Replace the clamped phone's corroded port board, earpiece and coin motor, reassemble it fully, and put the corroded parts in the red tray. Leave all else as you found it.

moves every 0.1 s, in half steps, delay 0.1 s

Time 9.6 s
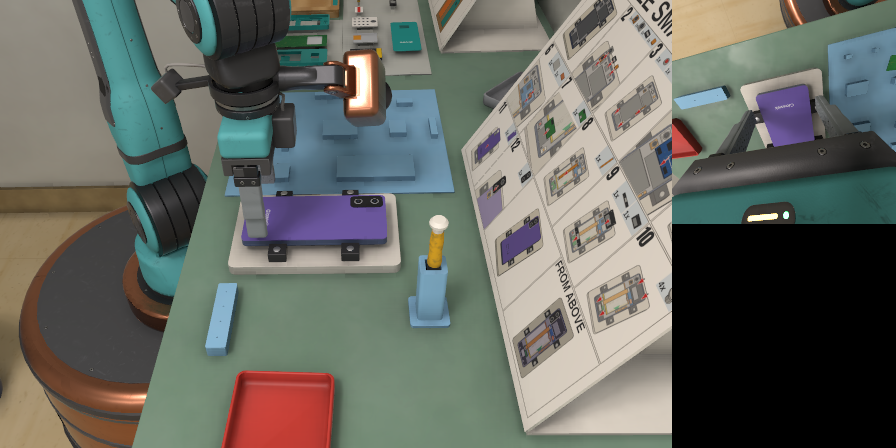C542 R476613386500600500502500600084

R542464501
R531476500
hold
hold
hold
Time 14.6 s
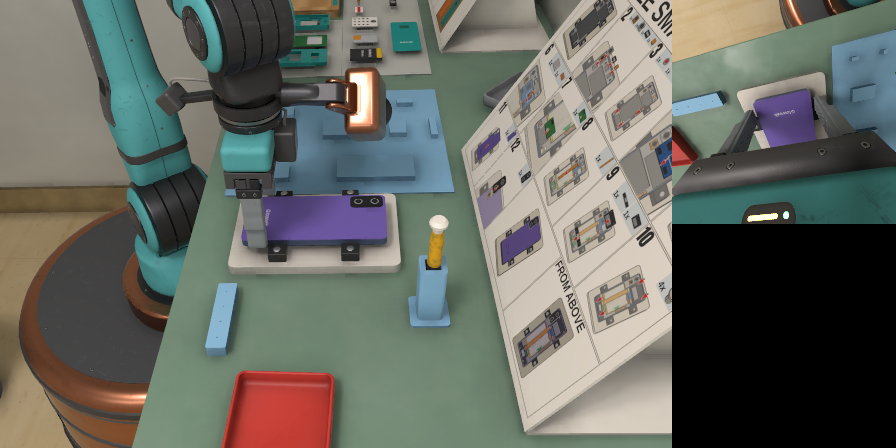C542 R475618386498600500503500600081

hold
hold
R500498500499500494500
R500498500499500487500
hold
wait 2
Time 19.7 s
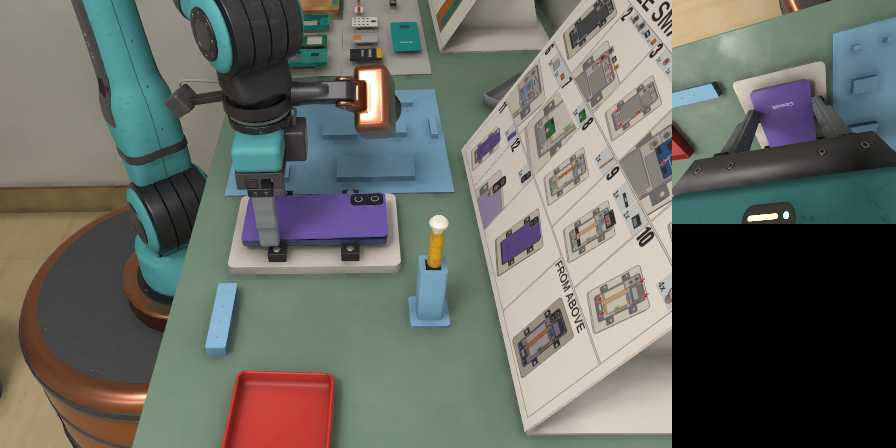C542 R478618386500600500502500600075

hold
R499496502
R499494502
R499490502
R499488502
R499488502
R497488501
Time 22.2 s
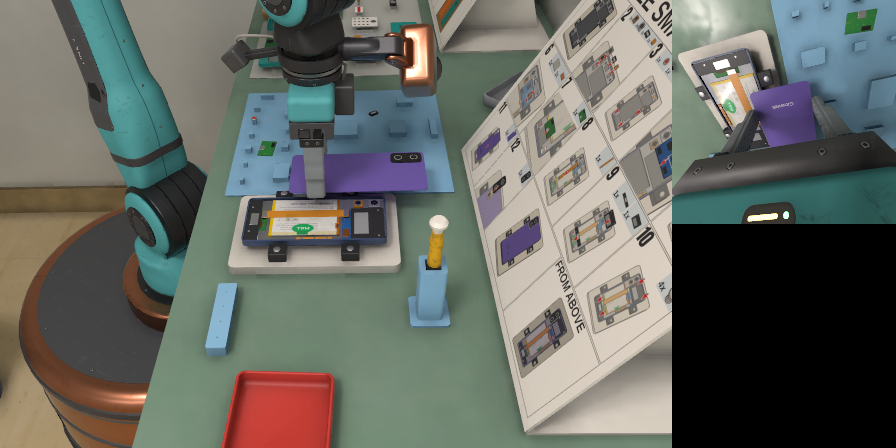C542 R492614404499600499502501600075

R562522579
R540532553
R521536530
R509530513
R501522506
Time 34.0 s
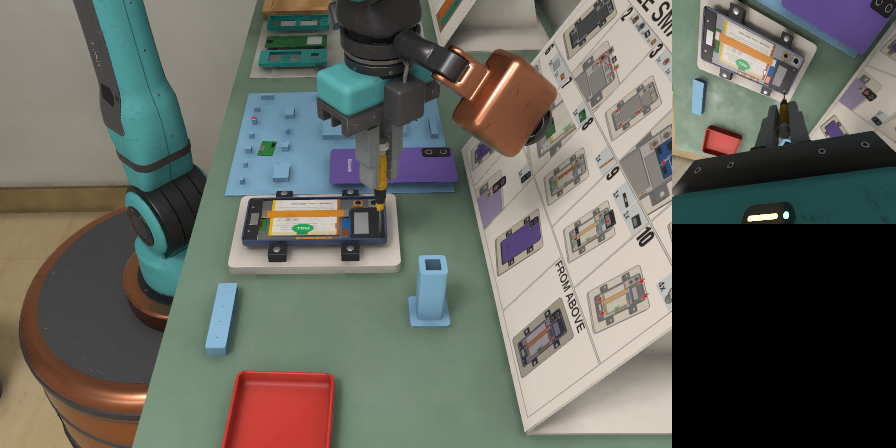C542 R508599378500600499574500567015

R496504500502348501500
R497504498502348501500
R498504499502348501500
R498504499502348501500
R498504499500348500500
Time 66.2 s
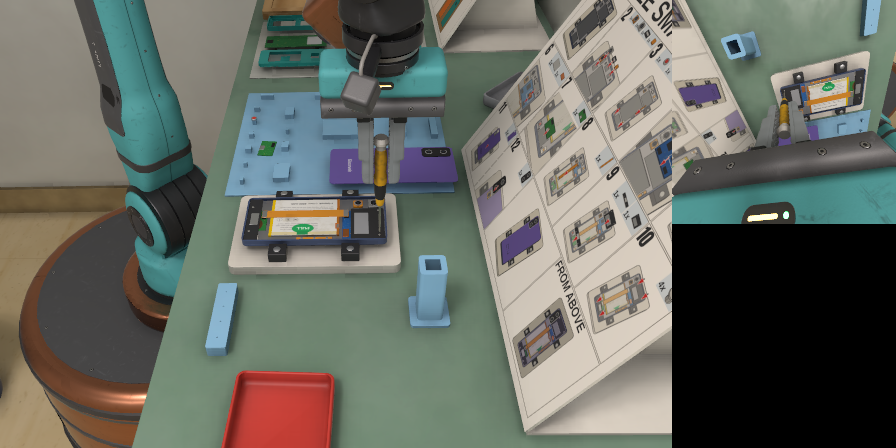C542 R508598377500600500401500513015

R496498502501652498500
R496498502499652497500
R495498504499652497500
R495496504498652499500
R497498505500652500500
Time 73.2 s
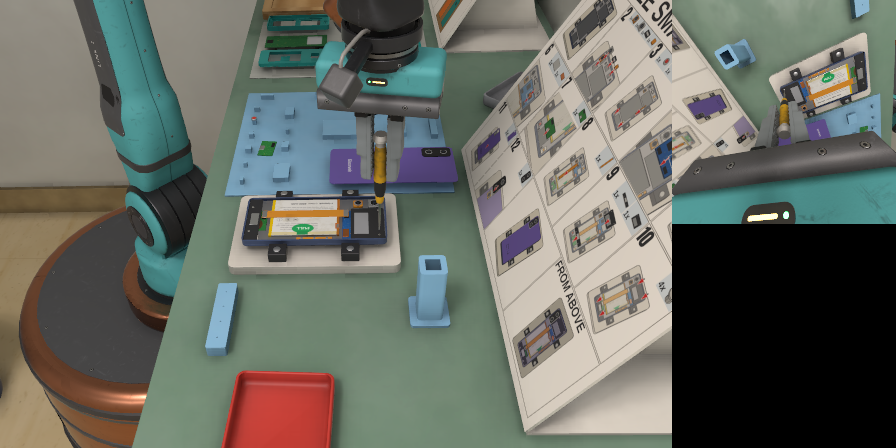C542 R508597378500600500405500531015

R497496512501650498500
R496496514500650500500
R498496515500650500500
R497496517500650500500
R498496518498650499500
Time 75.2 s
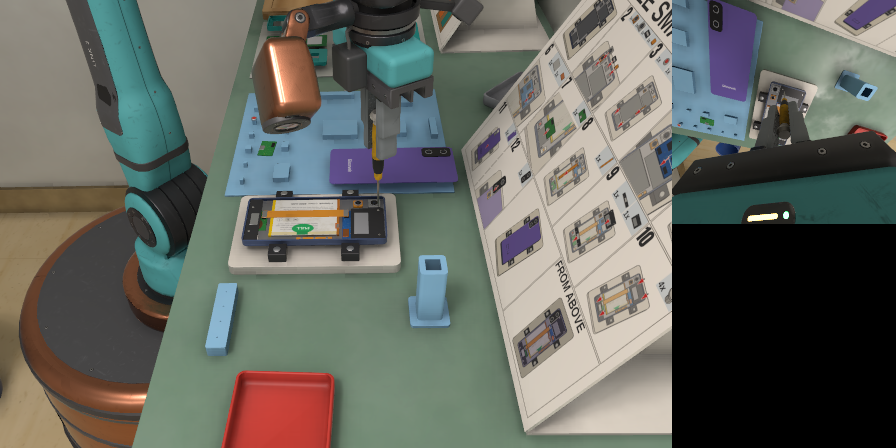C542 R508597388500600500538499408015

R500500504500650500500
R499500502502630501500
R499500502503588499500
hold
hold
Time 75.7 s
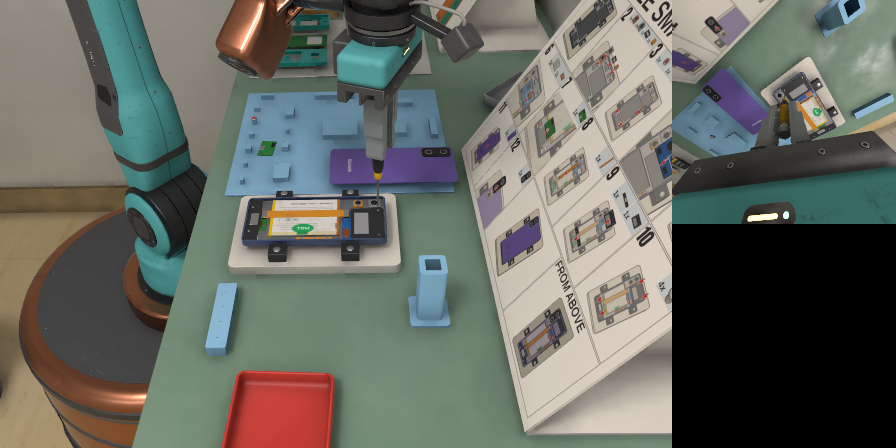C542 R509597388500600500456500410015

R499498502500506500500
hold
hold
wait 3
R497502501
R497506501
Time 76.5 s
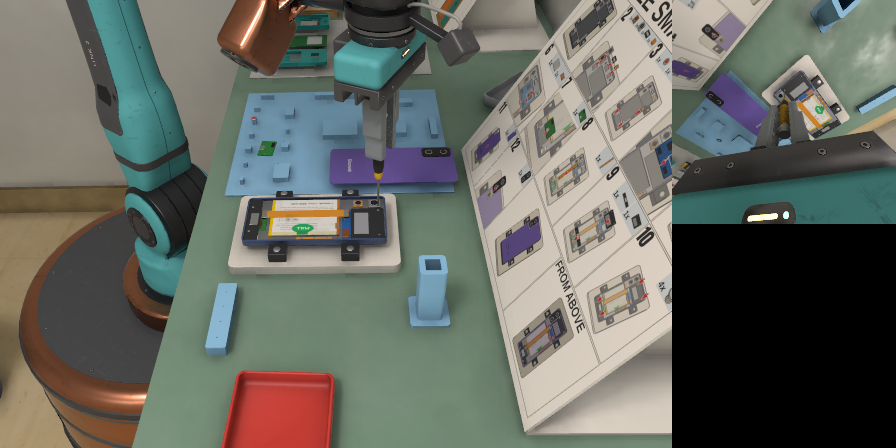C542 R509597388500600500452500412015

R497510501
R499510502
R499508502
hold
hold
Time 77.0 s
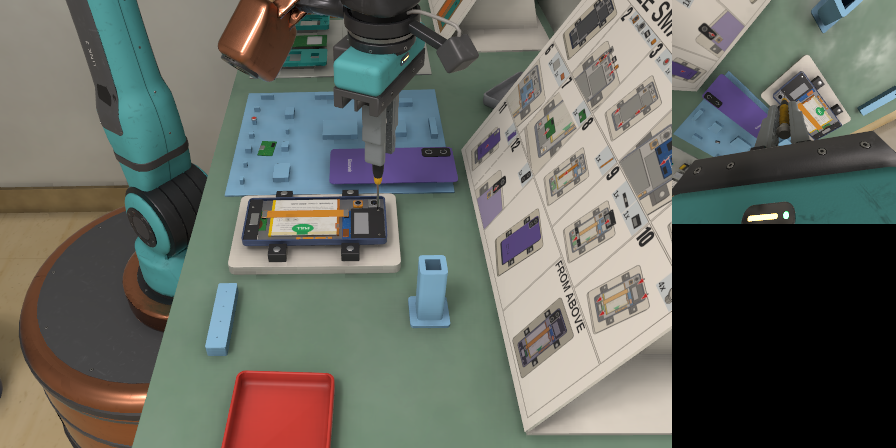C542 R508599388500600500452500412015

R499504502500456500500
R501506503500412500500
R501506503500372500500
R500506504500356500500
R498506503498350499500
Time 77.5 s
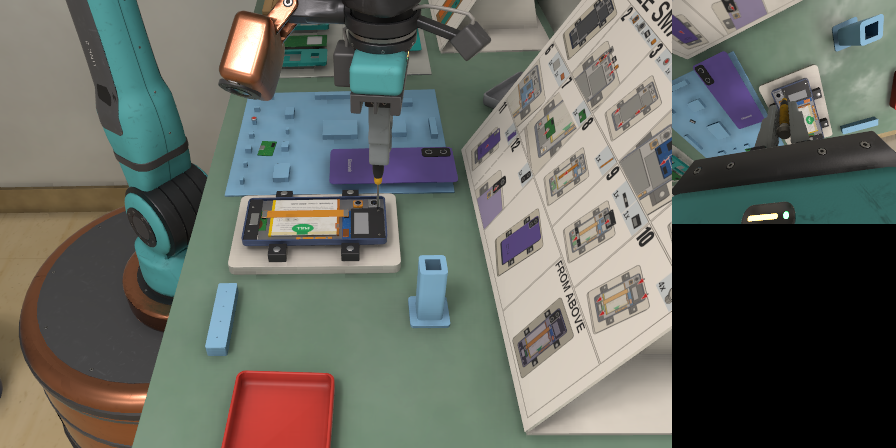C542 R509599388500600500493500400015

R498506503499348497500
R498506503499346497500
R498506503500346500500
R498506503498346499500
R496506502498346499500
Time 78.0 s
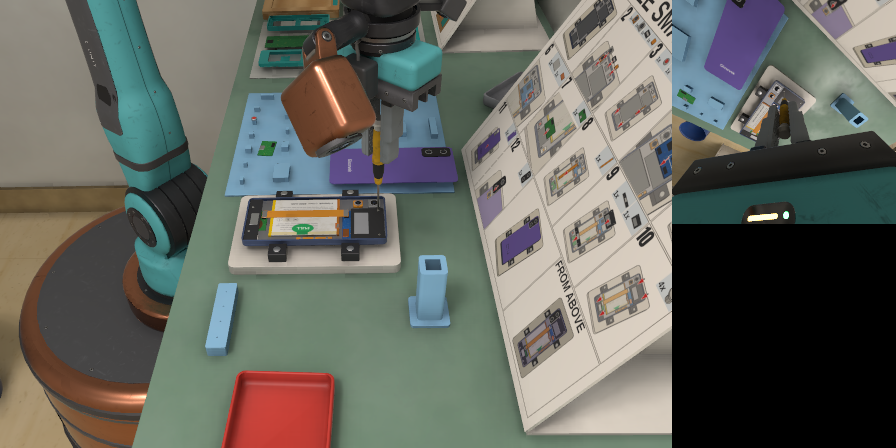C542 R508599389500600500581500441015

R496506502499346497500
R494506501501348498500
R496506500500348500500
R496506500500348500500
R496506500500346500500
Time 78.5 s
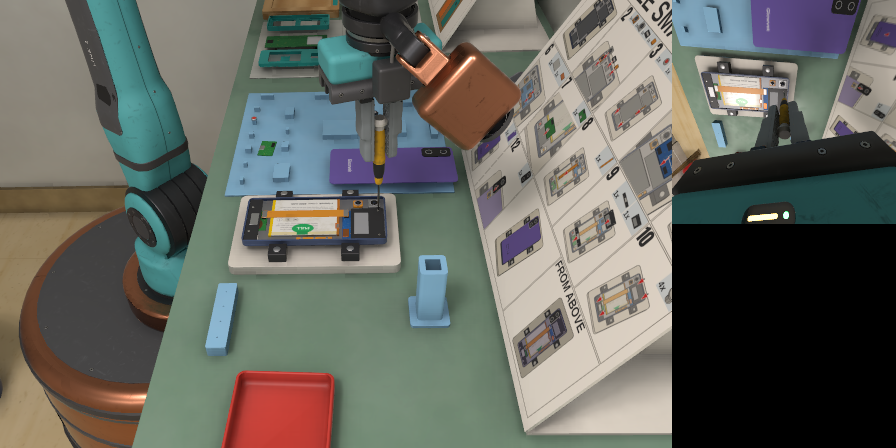C542 R508599389500600500593500537015

R497506501500346500500
R497506501500346500500
R498506499500348500500
R498506499501348498500
R498506499501348498500
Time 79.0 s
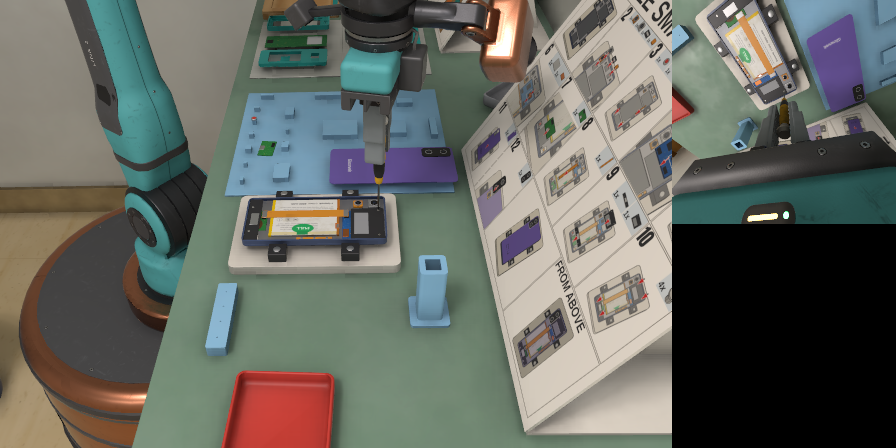C542 R508599389500600499518501598015

R498506499500346500500
R499504497500346500500
R499504497500346500500
R501506498500346500500
R501504498500348500500
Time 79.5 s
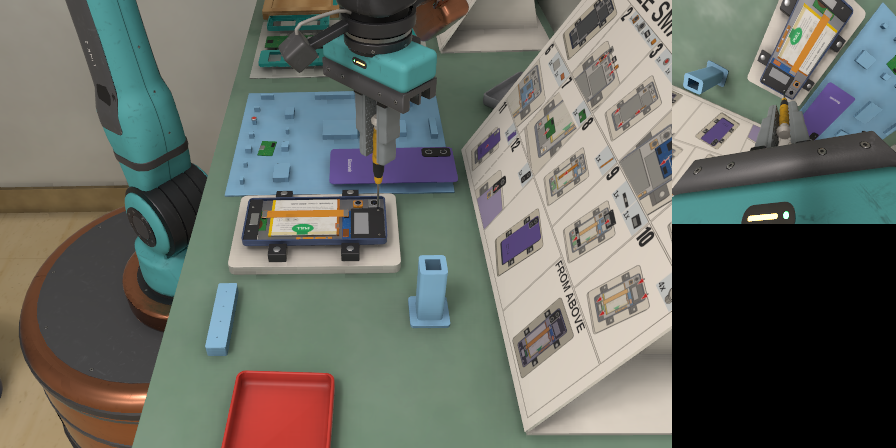C542 R508599388501600500426501567015

R500504500499348502500
R502504501499348502500
R502504501497346501500
R502504501498366499500
R500504500498408499500
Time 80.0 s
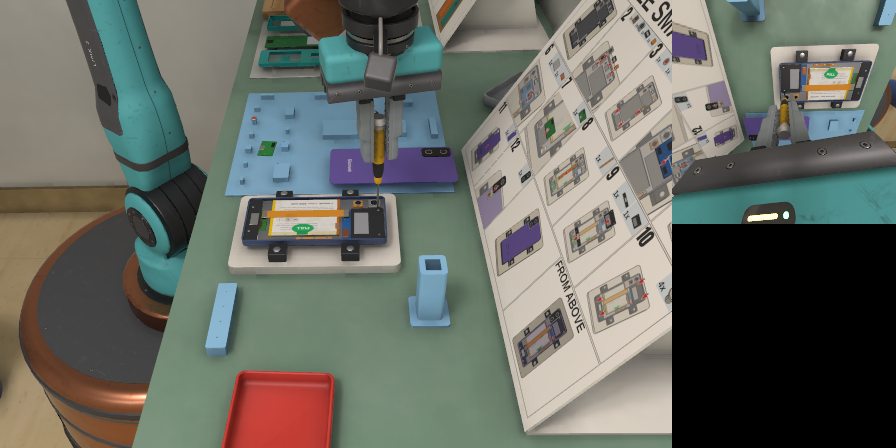C542 R508599388500600500404500473015

hold
hold
hold
hold
hold
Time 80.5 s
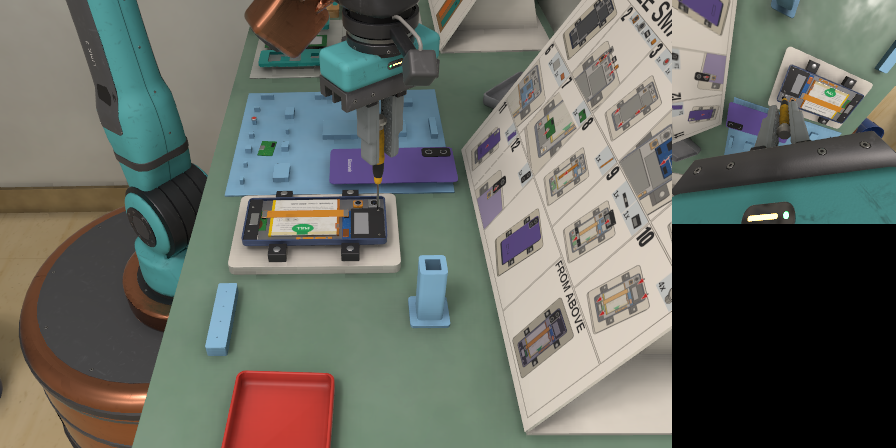C542 R508599388501600500416501446015

hold
R499498502
R499490502500508500500
R499490502500546500500
R499490502500590500500
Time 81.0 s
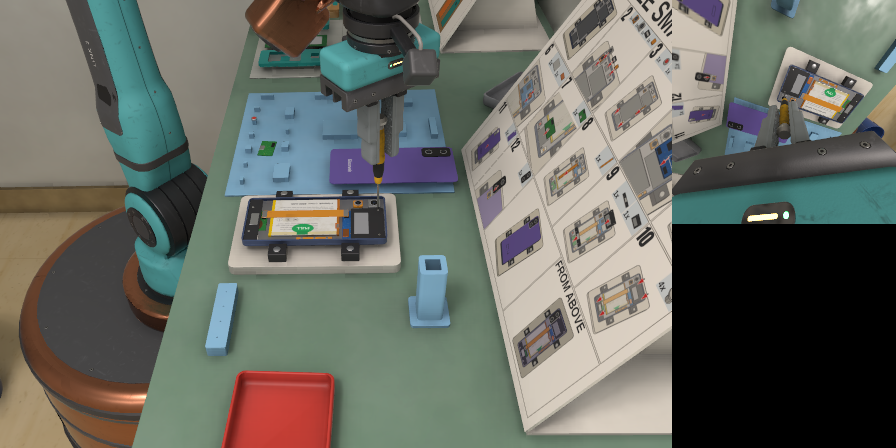C542 R509599388500600500415500447015

R497494501500624500500
R497496501500642500500
R496496500501648498500
R496496500501650498500
R494498501501652498500
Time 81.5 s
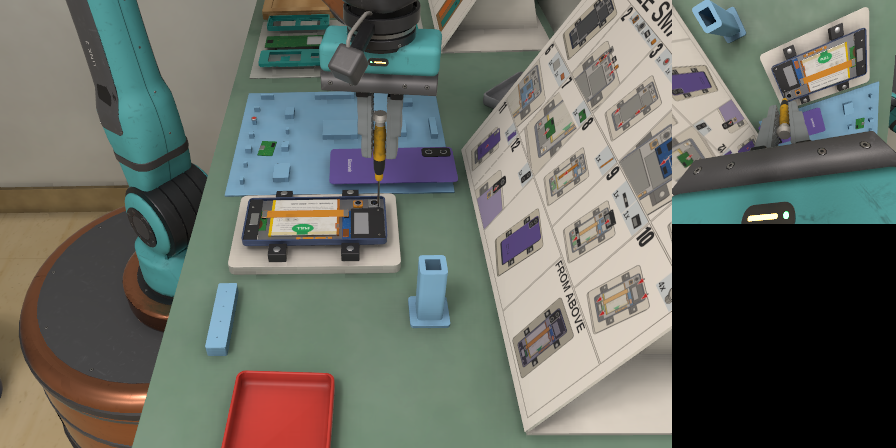C542 R508598388500600500404500527015

R496498502501652498500
R496498502500652500500
R498498503500652500500
R498498503500652500500
R497498505498652499500
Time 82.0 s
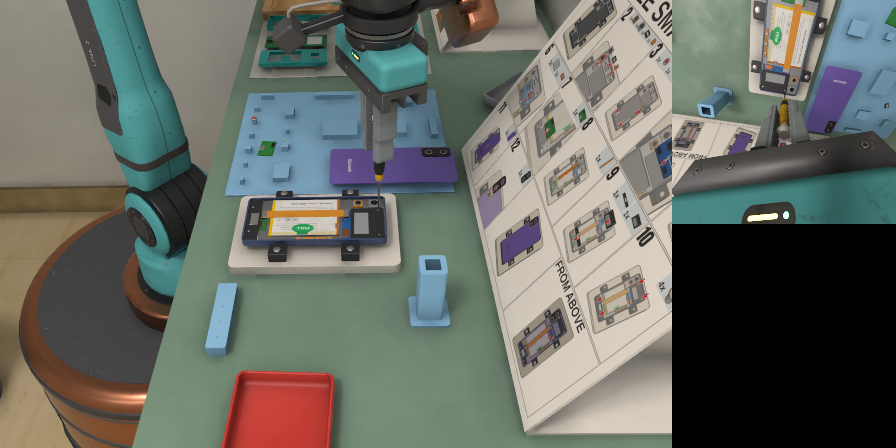C542 R508598388500600500472500596015

R497498505498652499500
R497498505498652499500
R498498503500652500500
R500498504500650500500
R500496504500650500500
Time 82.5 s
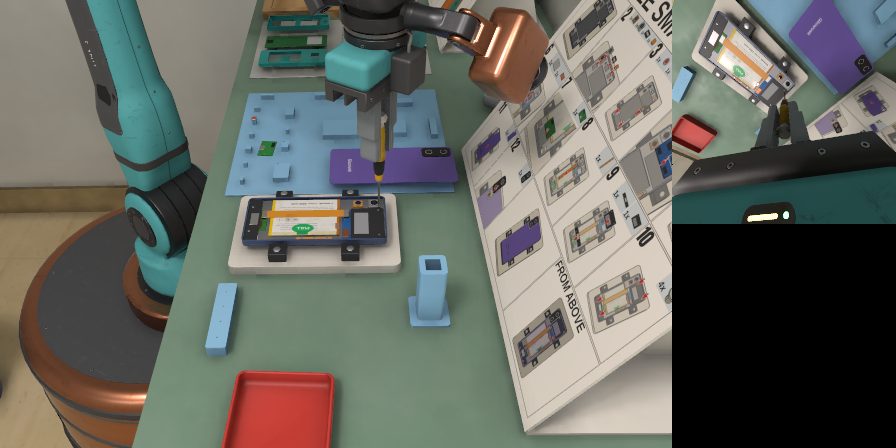C542 R508598389500600500566500575015

R501496503500652500500
R501498503500652500500
R501498503500652500500
R501498503500652500500
R501498503499652502500
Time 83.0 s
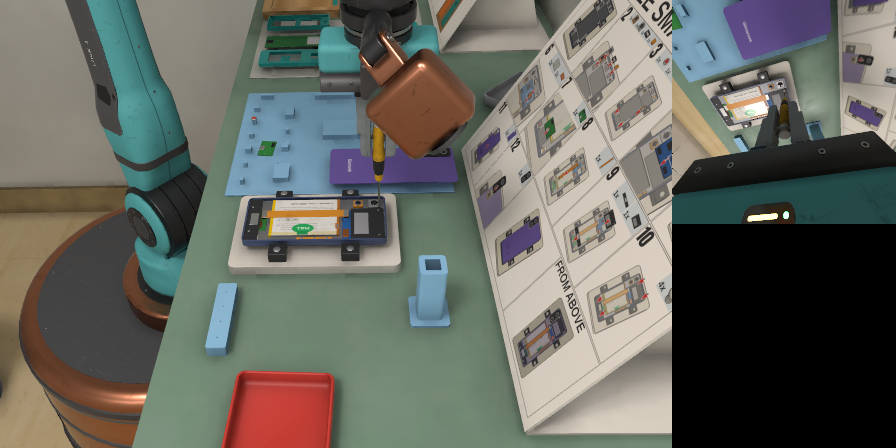C542 R508598389501600500599499484015

R502498501502652501500
R502498501502652501500
R501498498502652501500
R500498500502652501500
R500498500502652501500
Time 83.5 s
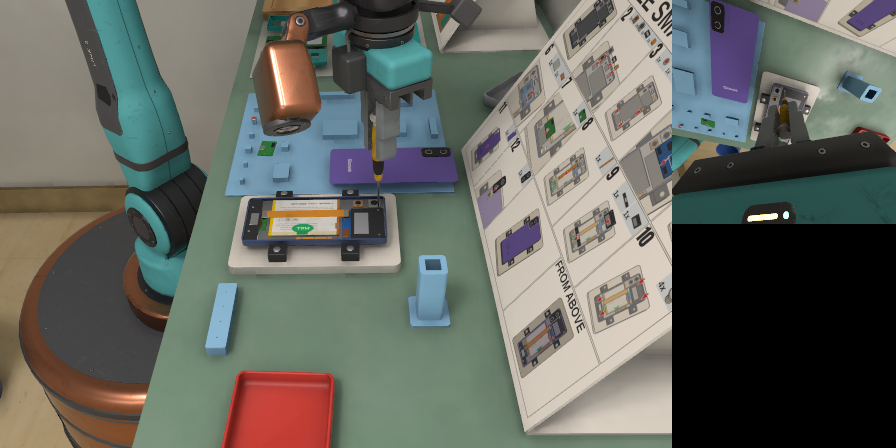C542 R508598389501600500538500407015

R500498500502650501500
R500498500500630500500
R498500499500588500500
R498504499
R498508499
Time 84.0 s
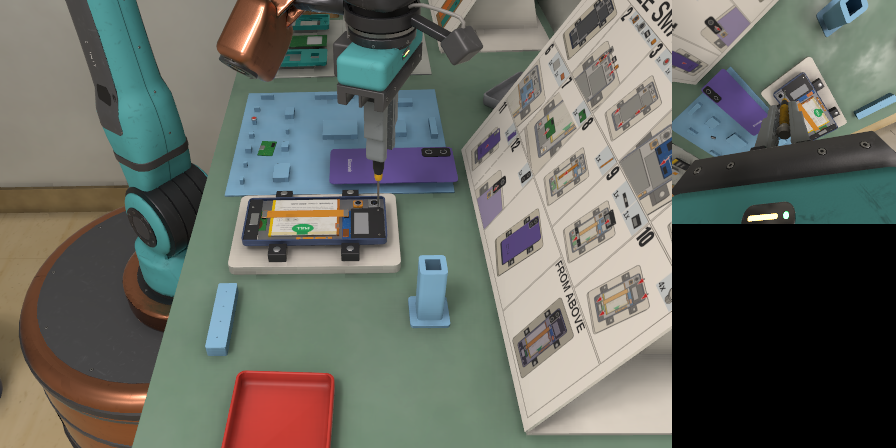C542 R509598389500600500456500410015

R500510500500486500500
R499506502500440500500
R498504503500396500500
R498504503500364500500
R498504503500352500500
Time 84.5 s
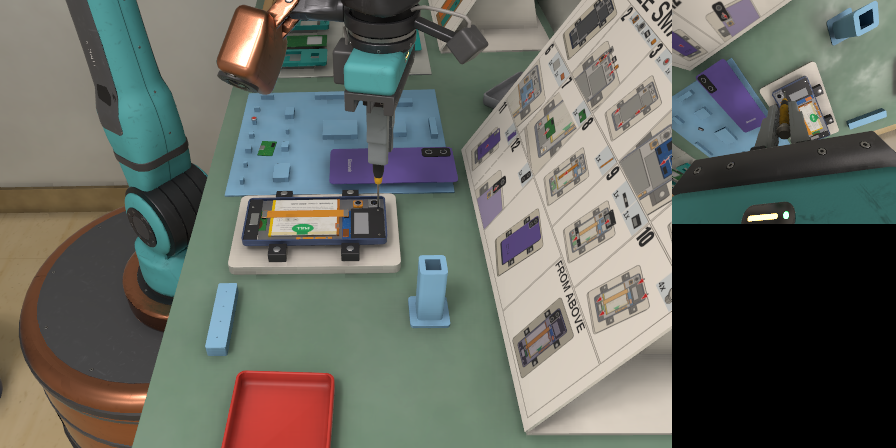C542 R509599388500600500482500402015

R498504503500348500500
R498504503498348499500
R496504502498346499500
R496504502498346499500
R496504502498346499500
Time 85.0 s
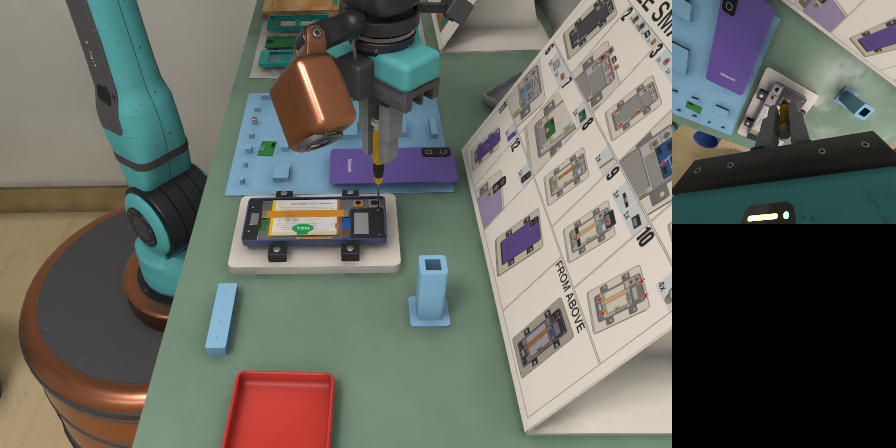C542 R508599389500600500573500432015

R496504502498346499500
R494504501498346499500
R496504500499346497500
R496504500501346498500
R496504500500346500500
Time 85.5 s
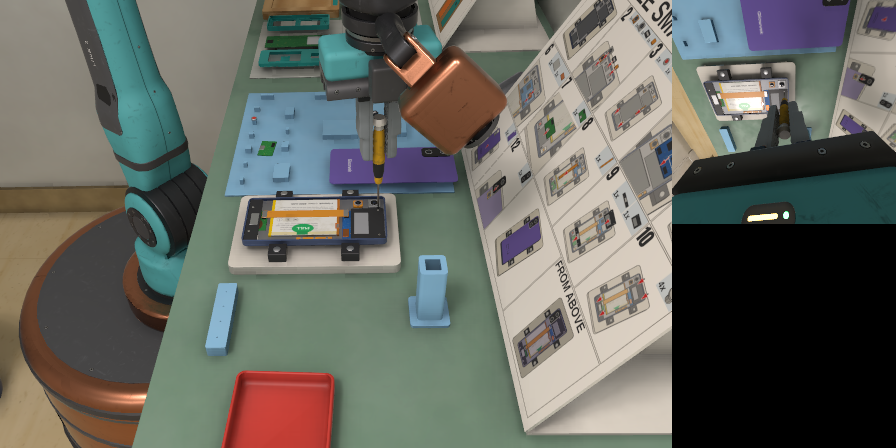C542 R508599389500600500597500526015

R498504499500346500500
R498504499500346500500
R498504499501346498500
R498504499501348498500
R498504499501348498500
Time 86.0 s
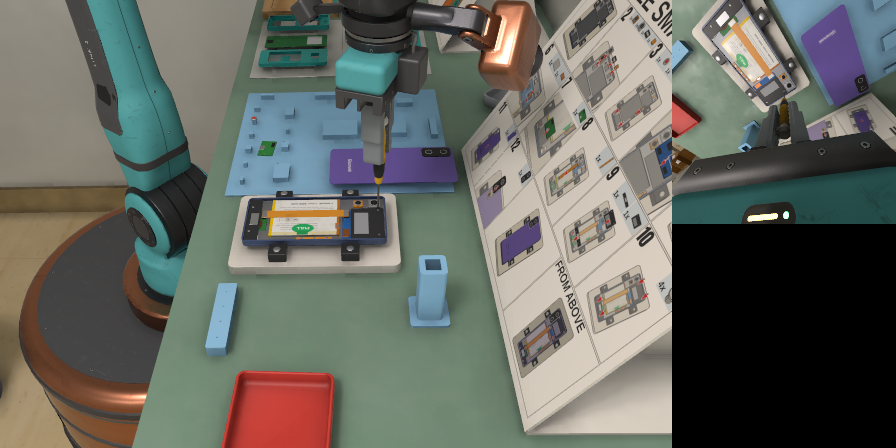C542 R508599389500600500529500596015

R498504499500348500500
R499504497500346500500
R501504498500346500500
R501504498500346500500
R501504498500346500500
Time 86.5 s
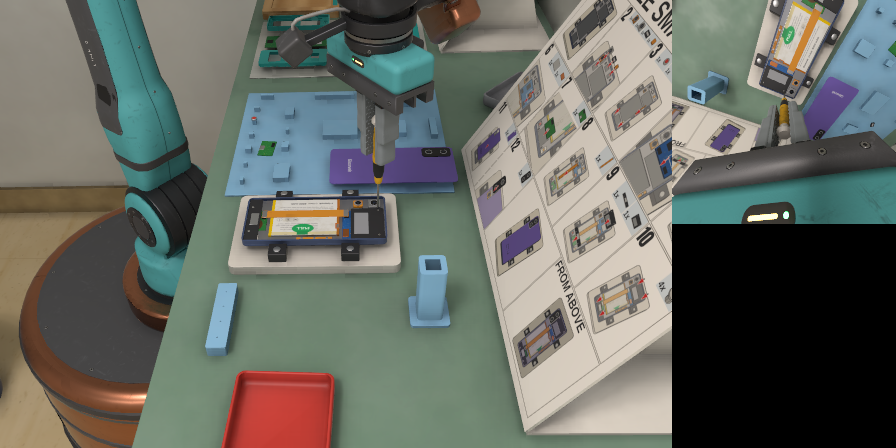C542 R508599388500600500435500576015

R502504501500346500500
R502504501500346500500
R502504501498346499500
R502504501498350499500
R501504503498382499500
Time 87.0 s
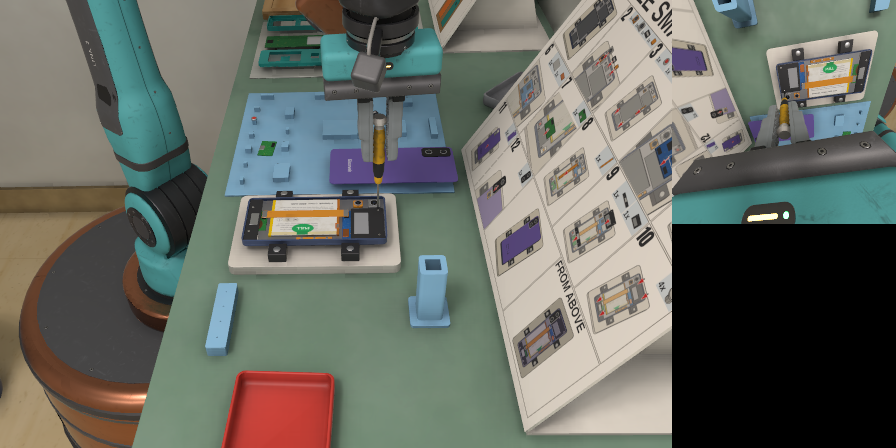C542 R508599388500600500401500484015

hold
R499504502500466500500
hold
hold
hold
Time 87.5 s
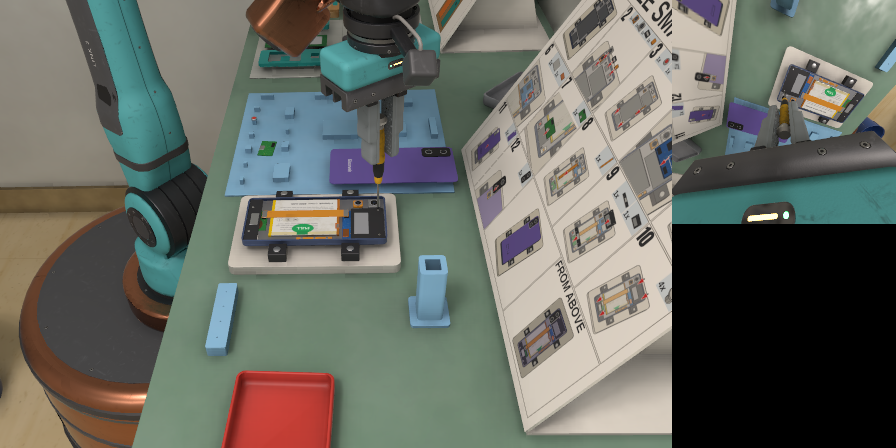C542 R508599388500600500416500446015

R499496502
R499492502500506500500
R499490502500544500500
R499490502500588500500
R497494501500626500500
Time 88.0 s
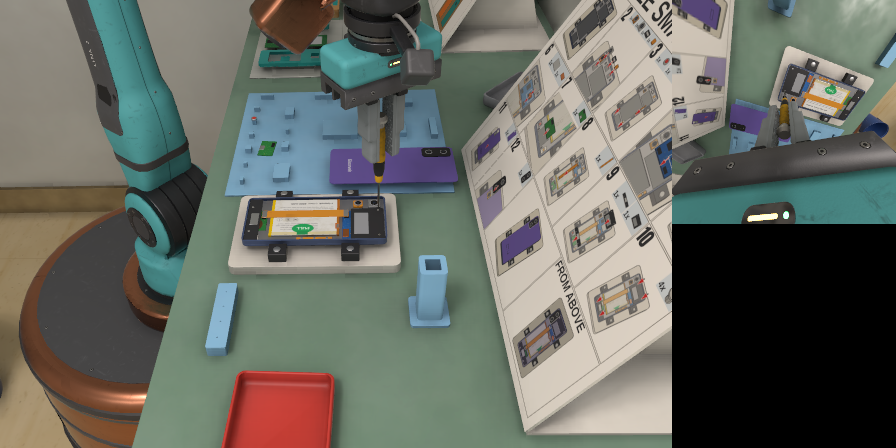C542 R509598388500600500411500454015

R497496501500642500500
R497498501500648500500
R497498501500650500500
R497498501501652498500
R496498500501652498500
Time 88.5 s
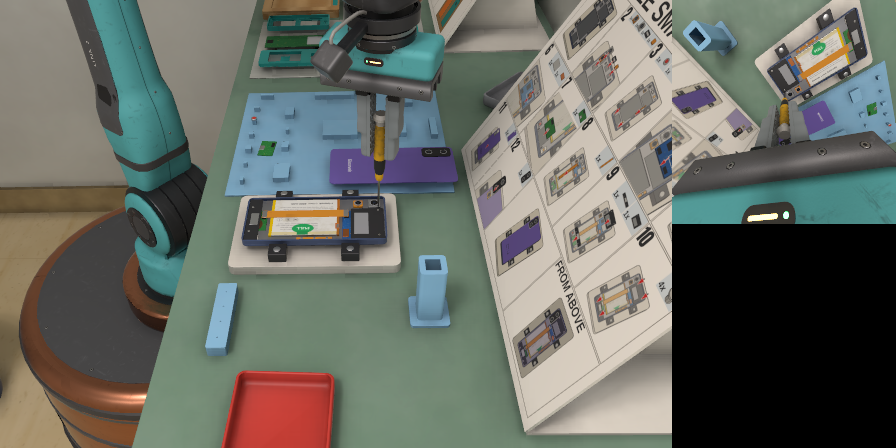C542 R508598388500600500411500545015

R494496501499652497500
R496496502500652500500
R496496502500652500500
R496498502500652500500
R496498502500652500500
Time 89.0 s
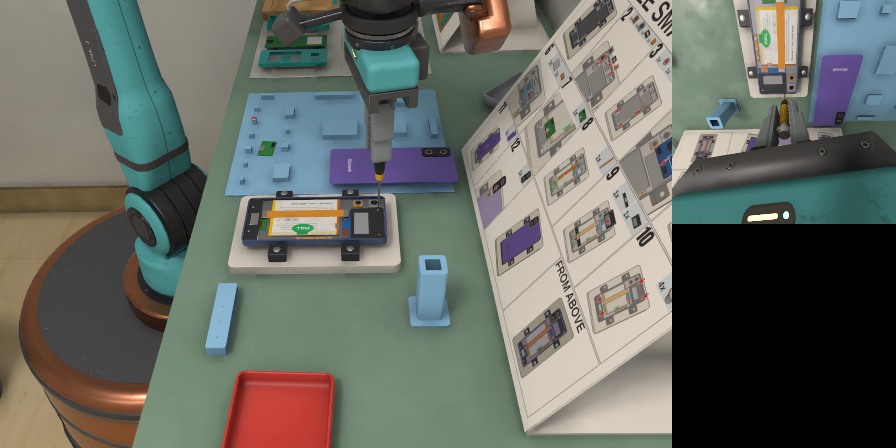C542 R508598388500600501491499600015

R497498505498652499500
R498498503500650500500
R500498504499650502500
R500498504500652500500
R500498504499652502500
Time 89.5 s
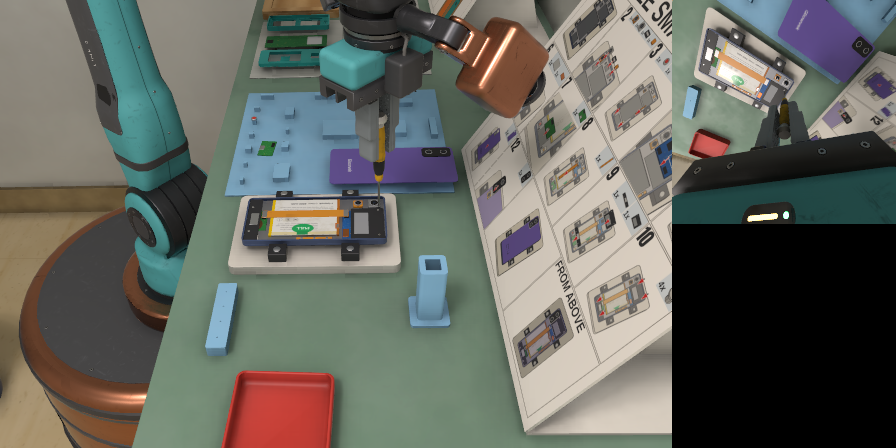C542 R508598388501600501580499560015

R498498503500652500500
R498498503500652500500
R501498503500652500500
R501498503502652501500
R501498503502652501500
